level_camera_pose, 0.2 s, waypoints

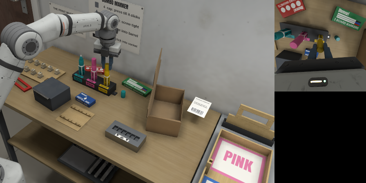R -79 677 1011, 0 100 0, 97 0 -23, 21. Base. Camera 819, 6 63 78, 100 -9 0
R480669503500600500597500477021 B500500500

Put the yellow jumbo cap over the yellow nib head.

R480669503500600500597500477038
